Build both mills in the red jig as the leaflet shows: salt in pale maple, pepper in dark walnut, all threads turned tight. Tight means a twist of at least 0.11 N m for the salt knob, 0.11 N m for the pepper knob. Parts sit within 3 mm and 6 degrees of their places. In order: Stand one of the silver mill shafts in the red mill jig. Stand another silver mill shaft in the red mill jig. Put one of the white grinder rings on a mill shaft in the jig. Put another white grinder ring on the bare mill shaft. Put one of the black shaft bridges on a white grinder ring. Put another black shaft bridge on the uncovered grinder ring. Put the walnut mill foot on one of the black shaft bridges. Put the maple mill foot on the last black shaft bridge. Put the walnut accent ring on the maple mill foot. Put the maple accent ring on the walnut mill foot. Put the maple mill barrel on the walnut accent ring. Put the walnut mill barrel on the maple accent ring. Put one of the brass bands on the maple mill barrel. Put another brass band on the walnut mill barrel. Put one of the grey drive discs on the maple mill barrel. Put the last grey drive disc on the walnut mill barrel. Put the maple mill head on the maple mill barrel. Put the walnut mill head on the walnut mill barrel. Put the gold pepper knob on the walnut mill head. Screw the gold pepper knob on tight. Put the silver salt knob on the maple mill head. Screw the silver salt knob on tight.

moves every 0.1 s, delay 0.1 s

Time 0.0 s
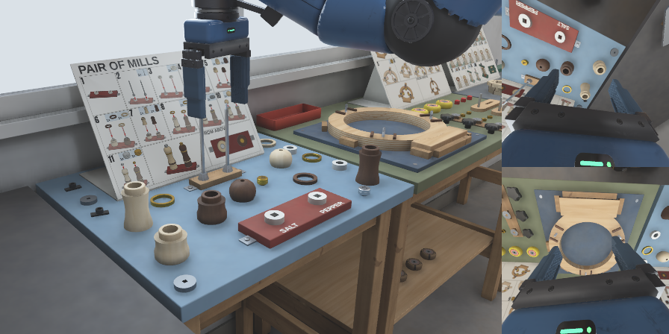C522 R621550556500600500442500419094e635506479 L488546424500600500442500419094e546508373

hold
B502500498
B507501493
B513503486
B519504480
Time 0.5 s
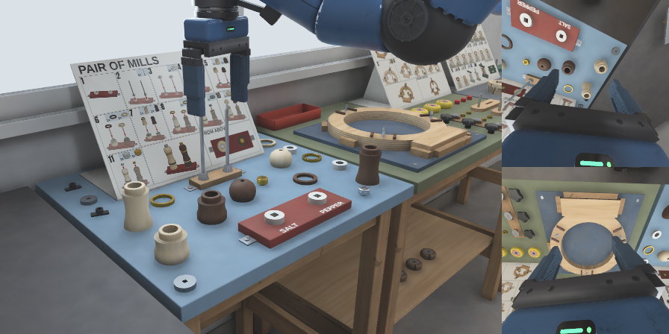C522 R623550557500600500440500420094e634506480 L487546428500600500440500420094e543508376

B524504475
B528504471
B530505469
B530505468
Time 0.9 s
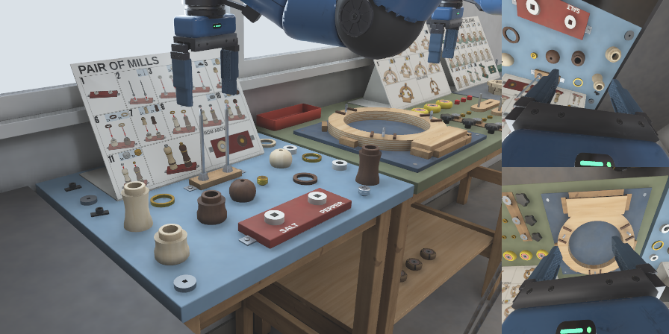C522 R627550563500600500434500425094e633506484 L481546446500600500434500425094e533508389

B529505469
R501499499 L501499499 B526504472
B522503476
B518503481
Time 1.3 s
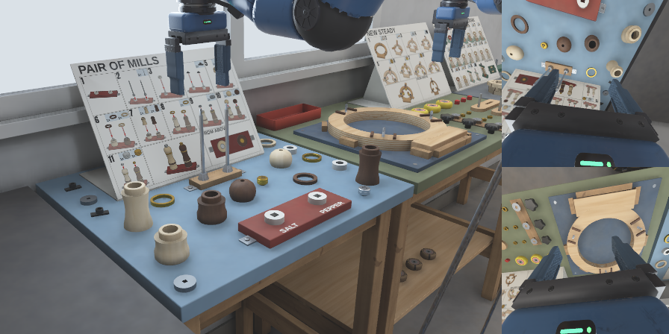C522 R633550568500600500427500431094e632506489 L477546464500600500427500431094e524508402

B512502487
hold
hold
hold
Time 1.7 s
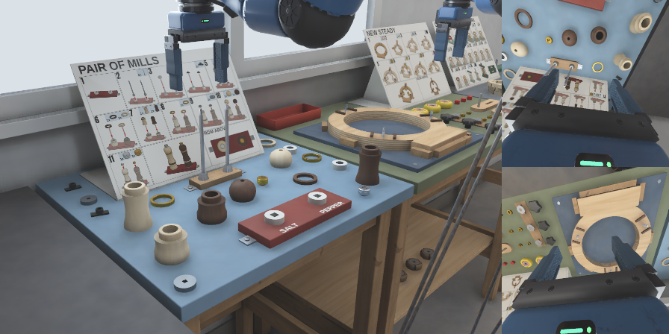C522 R635550569500600500426500433094e632506490 L476546469500600500426500433094e522508406

hold
hold
hold
hold
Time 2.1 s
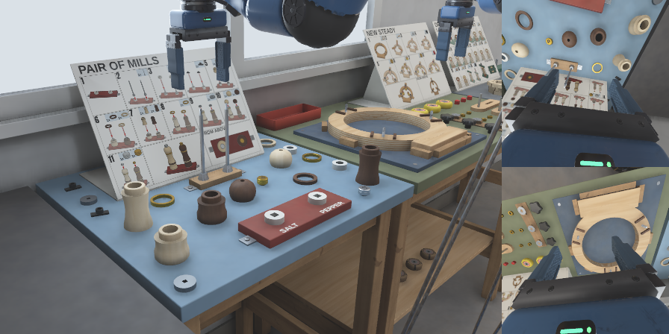C522 R635550569500600500426500433094e632506490 L477546468500600500426500433094e522508406

hold
hold
hold
L500502503499491499460
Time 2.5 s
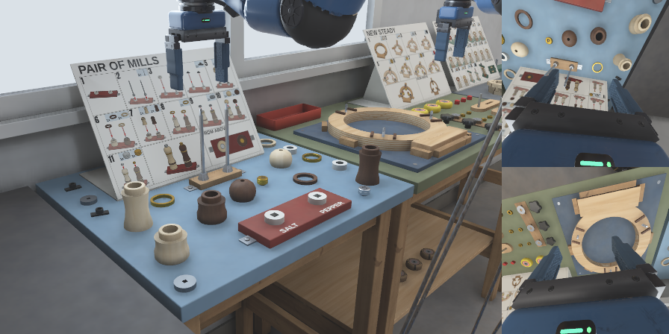C522 R635550569500600500426500433094e632506490 L477546469500600500426500433094e522508406

L499506509498480497460
L499510514497471495460
L499511517497464494500
L499512519497459494460
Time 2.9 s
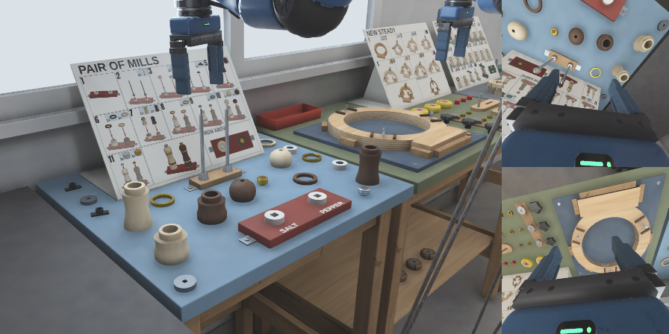C522 R635550569500600500426500433094e632506490 L476550474507600497459500409078e518504411

L500512520499457493460
L500512520500456493473
L499512520501456493500
L498512520503459494500
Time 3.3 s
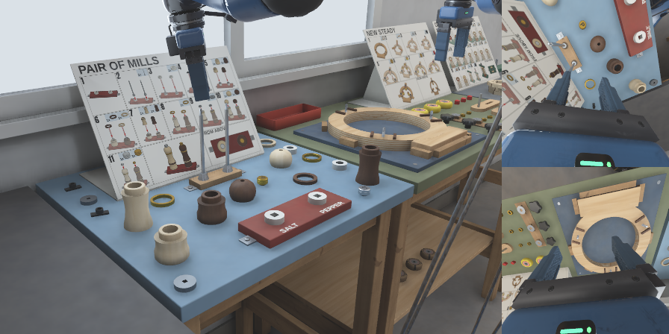C522 R635550569500600500426500433094e632506490 L476556483518598504524499403043e513498417

L498512520503463495500
L499509515503471496500
L499505511503479498500
L499502505502489499500
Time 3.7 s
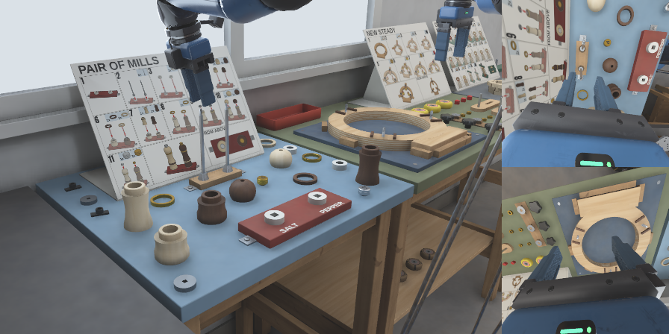C522 R635550569500600500426500433094e632506490 L475560490520597516565500424036e512497417

hold
hold
L500500500
hold
L500502500
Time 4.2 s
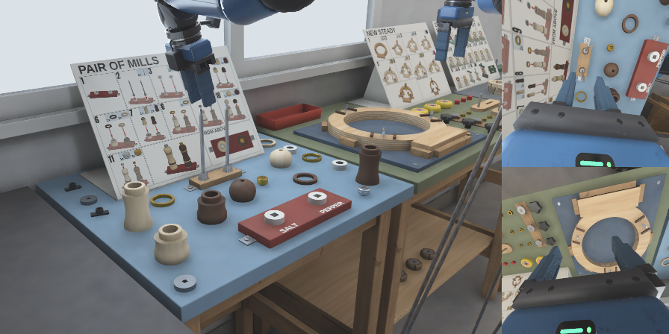C522 R635550569500600500426500433094e632506490 L475560490520596518567500425036e512498417

L500509500
L499518501499500501500
L499526501
L500529501
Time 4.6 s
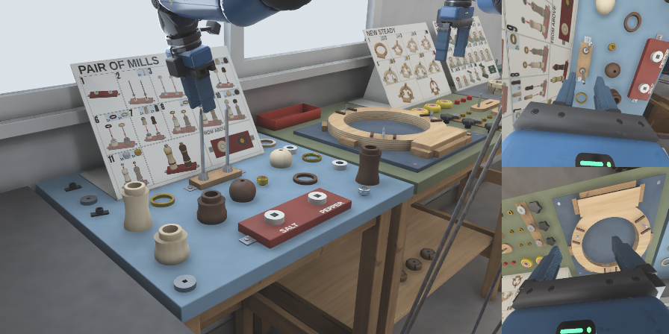C522 R635550569500600500426500433094e632506490 L475566491519597517567500425036e511496418

L500525500
L500516500501500500464
L500508500
L500504499
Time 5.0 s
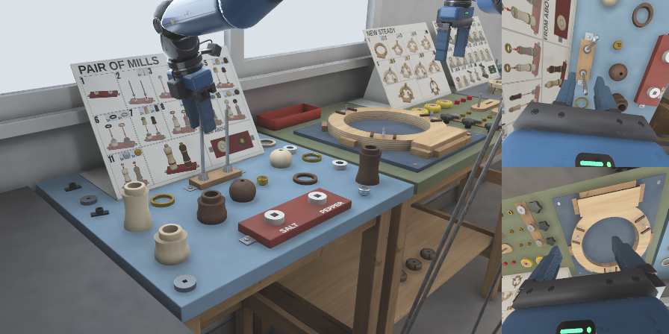C522 R635550569500600500426500433094e632506490 L475575491519597517566500425036e510493420

hold
hold
hold
hold
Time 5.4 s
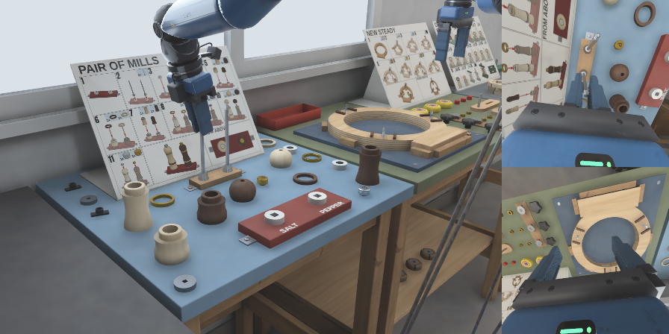C522 R635550569500600500426500433094e632506490 L475576491519597518567500425006e510493420

hold
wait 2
L500497500
L500494500
L500491500
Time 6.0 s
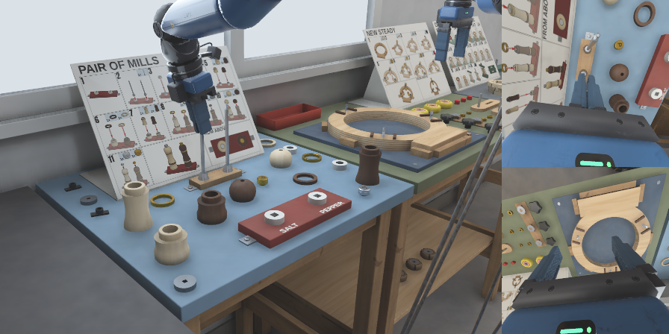C522 R635550569500600500426500433094e632506490 L475575491519597517567500425006e510494420

L501488499
L503485495
L506484490
L510486483
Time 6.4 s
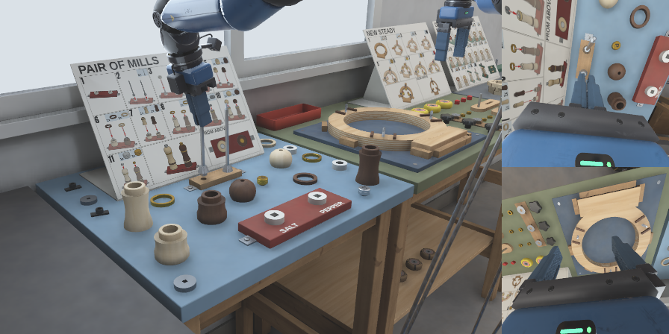C522 R635550569500600500426500433094e632506490 L476570489519597517567501425006e513499416

L513487477
L518488470
L522489465
L525492462
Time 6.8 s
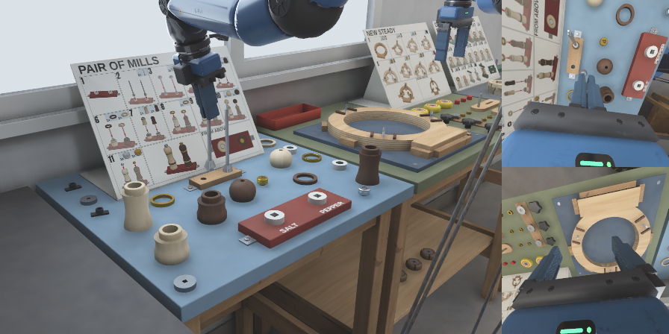C522 R635550569500600500426500433094e632506490 L482564478519597518567501425006e522510403

L527495461
L529500461
L530503462
L530506463
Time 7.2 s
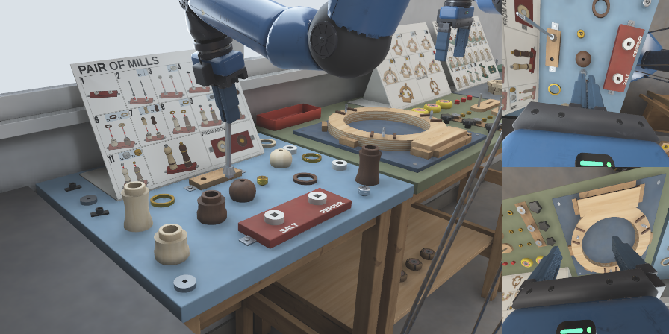C522 R635550569500600500426500433094e632506490 L494563461519597518567501425006e534518387

L530508464
L530508466
L527507470
L520506477
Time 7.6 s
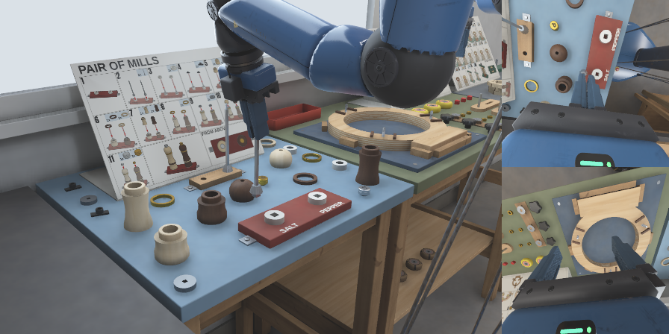C522 R635550569500600500426500433094e632506490 L507566446519597518567501425006e546521372

L514504484
L507502492
hold
hold
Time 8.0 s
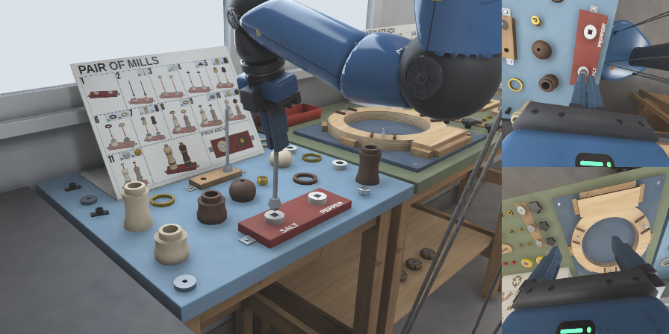C522 R635550569500600500426500433094e632506490 L512567440519597518567501425006e550521367

hold
hold
L500503499
L500506499
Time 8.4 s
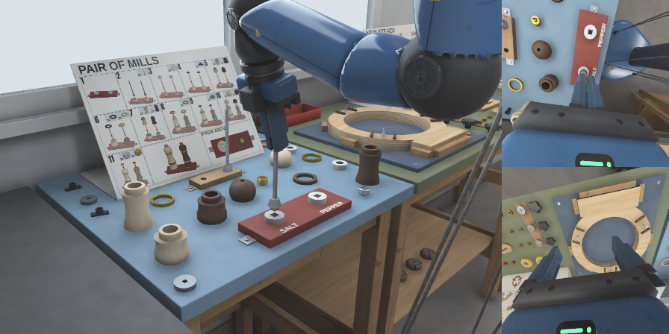C522 R635550569500600500426500433094e632506490 L512567440519597517566500425006e550521367

L500507499
L500507500
L500507500
L500506500
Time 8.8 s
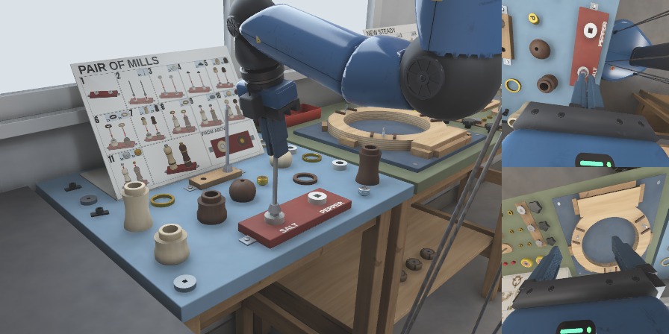C522 R635550569500600500426500433094e632506490 L512571440519597517567500425006e550521367

L501504499
hold
hold
hold
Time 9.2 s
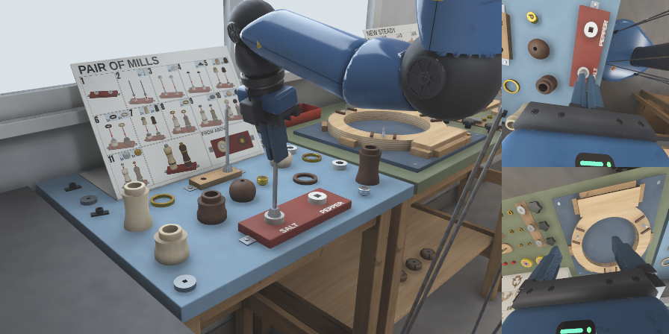C522 R635550569500600500426500433094e632506490 L512572440519597518567501425006e550521367

L500500500499500500531
hold
hold
hold
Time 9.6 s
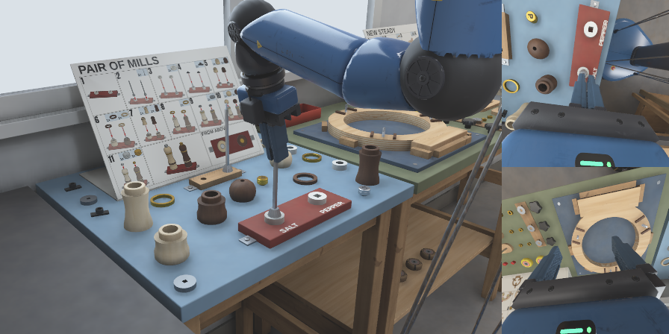C522 R635550569500600500426500433094e632506490 L512572440519597517567500425016e550521367

L500500500
hold
hold
hold
L495495496
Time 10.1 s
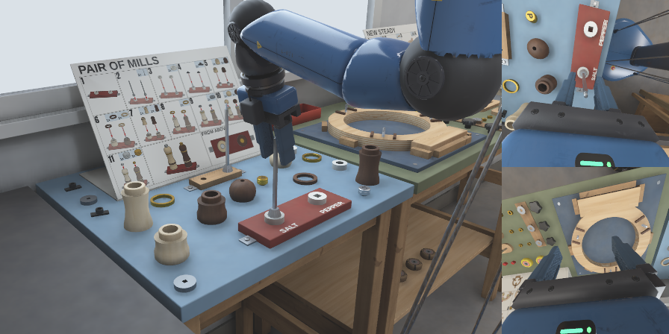C522 R635550569500600500426500433094e632506490 L512572440519597517567500425037e550521367

L490491491
L488488488
L486487488
L485488492
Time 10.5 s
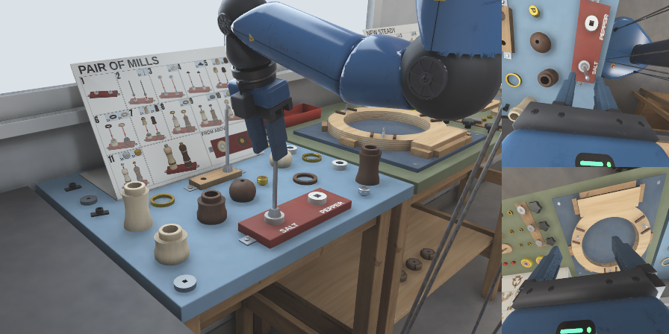C522 R635550569500600500426500433094e632506490 L507567436519597517567500425037e550521367

L484491499
L484495509
L484498518
L484499527
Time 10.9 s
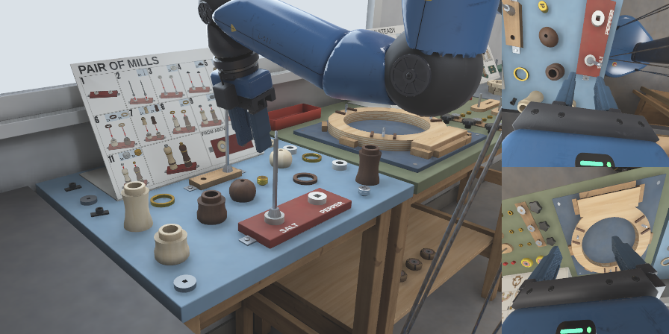C522 R635550569500600500426500433094e632506490 L500565439519597517566500425037e544521373

L485499533
L486499539
L488497544
L491495547
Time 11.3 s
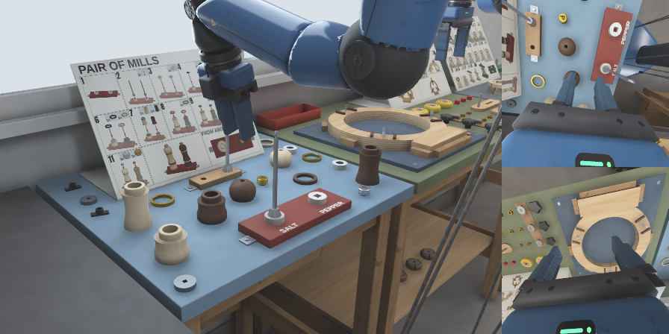C522 R635550569500600500426500433094e632506490 L494564456519597516566500425037e534518386

L492495548
L493494548
L493493547
L493494547501500500500
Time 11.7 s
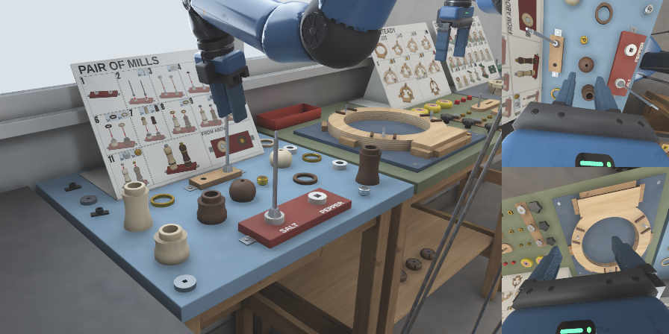C522 R635550569500600500426500433094e632506490 L491562477519597516566499425037e526511402

L494494547
L495495544
L496497540
L497499531
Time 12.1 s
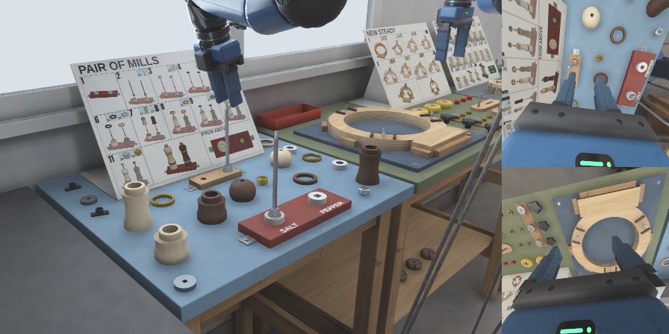C522 R635550569500600500426500433094e632506490 L489561497519597516566499425037e519499419

L498500521
L499500510
L499499503
hold
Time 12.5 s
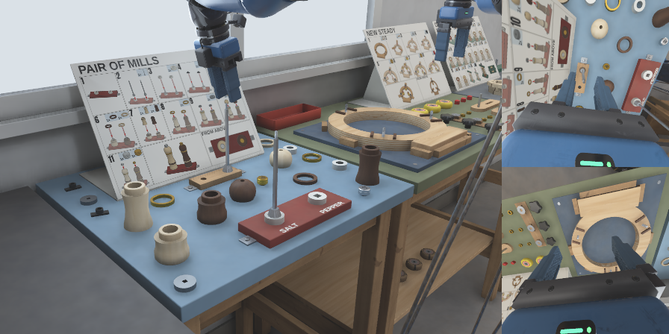C522 R635550569500600500426500433094e632506490 L488561503519597517566500425037e517494424

hold
L500510499
L500520500
L500527500
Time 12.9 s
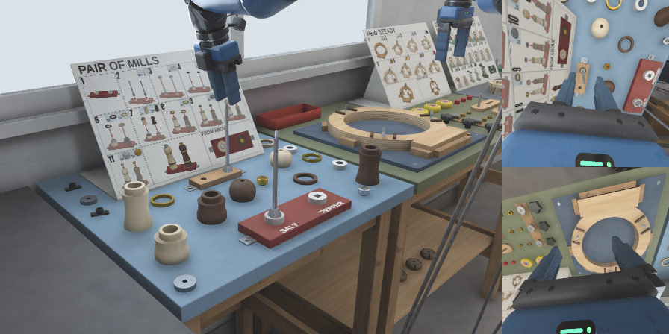C522 R635550569500600500426500433094e632506490 L488565502519597517566500425037e516493425

L500529500
L500523500
L500514500500500500464
L500507500
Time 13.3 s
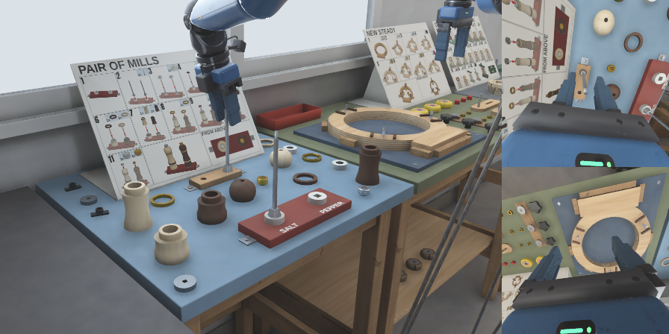C522 R635550569500600500426500433094e632506490 L488575503519597517566500425037e514488429

L500503499
hold
hold
hold
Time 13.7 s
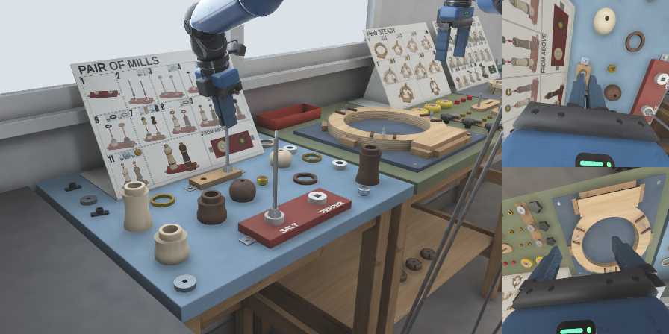C522 R635550569500600500426500433094e632506490 L488576502519597517566500425006e514488429

hold
L500497500
L500494500
L500491500
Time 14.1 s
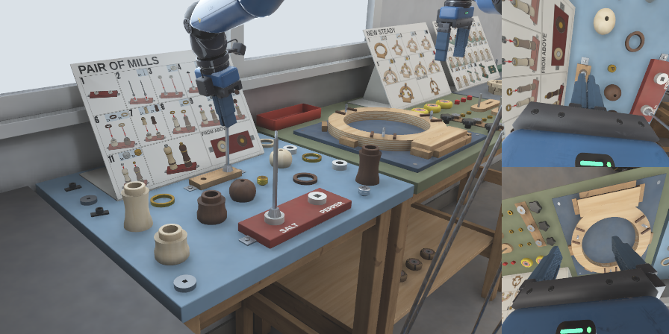C522 R635550569500600500426500433094e632506490 L488575503519597517566500425006e514489428

L501489499
L504488497
L508488494
L514491489
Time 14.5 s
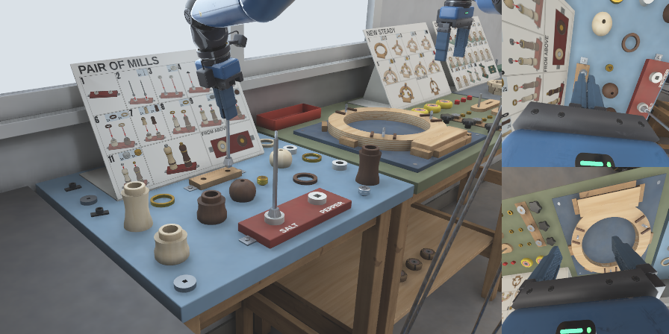C522 R635550569500600500426500433094e632506490 L490570501519597517566500425006e517495424

L519494485
L525496480
L530497476
L534498471
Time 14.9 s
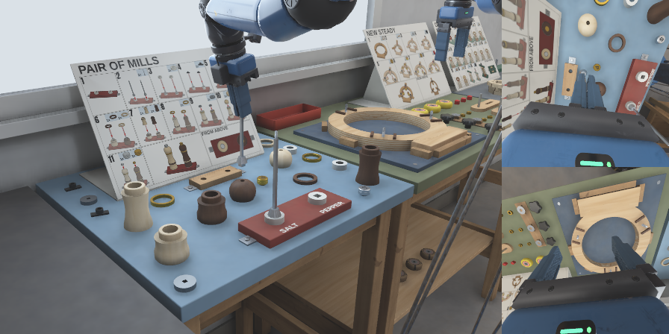C522 R635550569500600500426500433094e632506490 L500568493519597517566500425006e526506412

L536498468
L536498467
L536498466
L536499466
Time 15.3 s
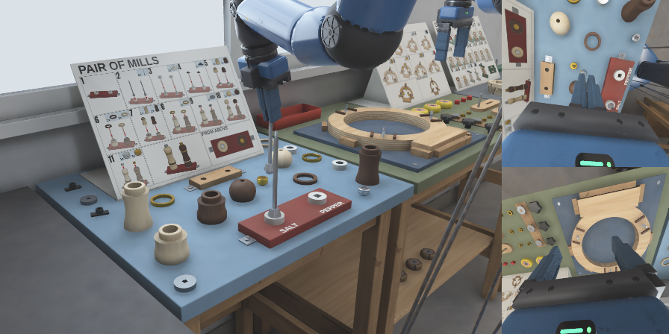C522 R635550569500600500426500433094e632506490 L516567478519597517566500425006e537516395

L536500466
L533500468
L530501471
L524502477
